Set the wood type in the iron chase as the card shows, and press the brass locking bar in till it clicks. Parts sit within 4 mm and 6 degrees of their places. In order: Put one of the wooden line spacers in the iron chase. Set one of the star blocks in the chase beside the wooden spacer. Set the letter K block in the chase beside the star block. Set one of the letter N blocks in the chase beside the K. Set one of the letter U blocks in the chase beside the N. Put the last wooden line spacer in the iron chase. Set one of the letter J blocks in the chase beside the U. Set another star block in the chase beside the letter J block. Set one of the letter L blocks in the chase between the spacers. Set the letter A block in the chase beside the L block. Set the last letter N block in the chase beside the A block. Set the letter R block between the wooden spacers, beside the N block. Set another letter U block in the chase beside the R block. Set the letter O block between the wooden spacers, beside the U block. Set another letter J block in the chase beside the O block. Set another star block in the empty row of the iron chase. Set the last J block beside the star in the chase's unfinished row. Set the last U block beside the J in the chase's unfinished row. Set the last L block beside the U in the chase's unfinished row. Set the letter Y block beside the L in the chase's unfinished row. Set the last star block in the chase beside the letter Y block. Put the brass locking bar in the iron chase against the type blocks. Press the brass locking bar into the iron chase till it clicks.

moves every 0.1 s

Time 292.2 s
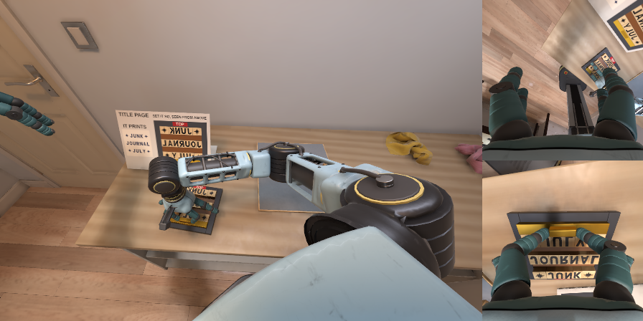C550 R452637309500600500401500516036t519474631i519526631m481594613r481406613e527589325 L387553310500600500581500559112t519566631i519434631m481434631r481566631e401511235 E464550

R502499505
R502499503
R502499501
R502501499
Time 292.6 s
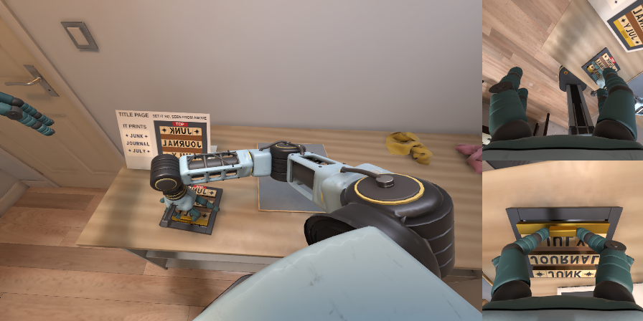C550 R453637311500600500401500516036t519474631i519526631m481594613r481406613e527588325 L387553310500600500581500559112t519566631i519434631m481434631r481566631e401511235 E464550

R501504499
R499504499
R497503500
R497503500
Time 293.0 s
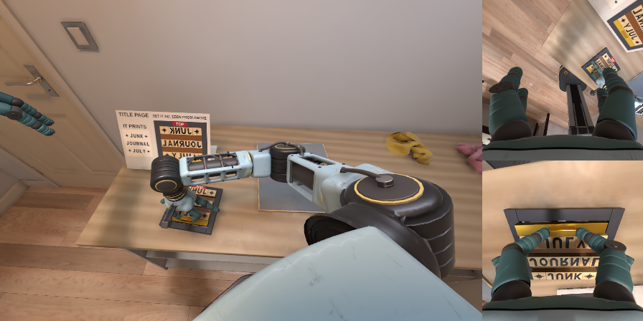C550 R452638311501600500401501516036t519474631i519526631m481594613r481406613e527589325 L387553310500600500581500559112t519566631i519434631m481434631r481566631e401511235 E464550

R499503500
R501503499
R502503499
R502502499
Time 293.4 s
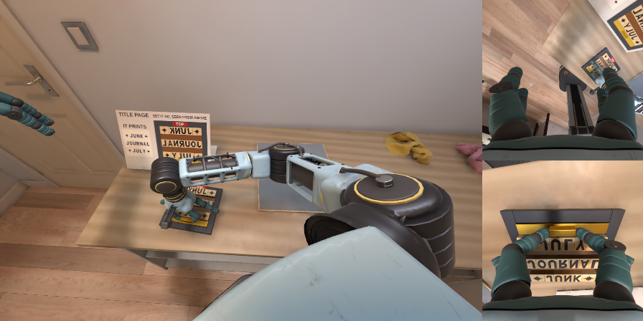C550 R452639311500600500401500516036t519474631i519526631m481594613r481406613e527589324 L387553310500600500581500559112t519566631i519434631m481434631r481566631e401511235 E464550

hold
hold
R501502500t500501500i500499500m500498502r500502502
R501504500t500501499
R501506500i500497499
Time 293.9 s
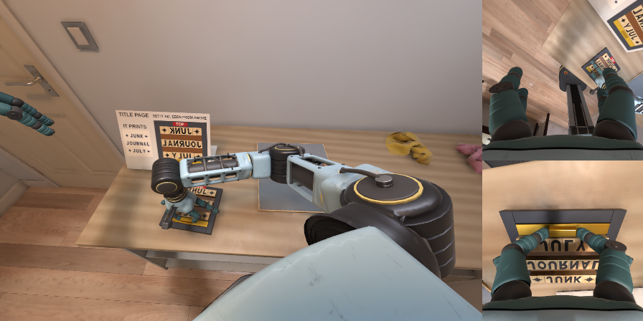C550 R452640311500600500401500516037t519474631i519527631m481593615r481407615e527589324 L387553310500600500581500559112t519566631i519434631m481434631r481566631e401511235 E464550

R501506499t500503498i500496499
R501507499i500495499
R501508499t500505500i500494500
hold
